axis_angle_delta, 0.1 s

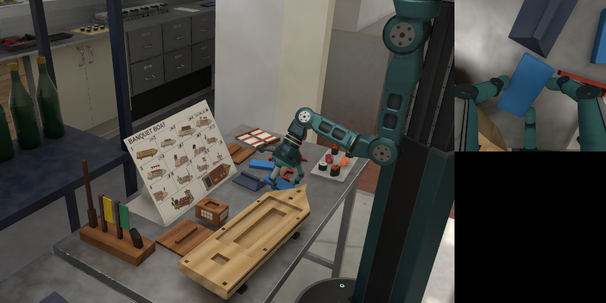R 263 -241 54, -4 -21 -98, -93 -35 11, 60, tips 0 -43 153, 31 18 151, -31 18 152. Base. Camera 1032 804 831, -41 -78 -46, -89 46 2

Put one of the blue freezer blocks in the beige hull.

position: 2.0 -1.1 1.0; rotation: -0.44 0.13 0.89 18.6; gripper: 4.5; thumb: 0.0 1.4 -0.3; index: -0.6 -0.6 -0.2; middle: 0.9 -0.9 -0.3
base: 0.0 0.0 0.0
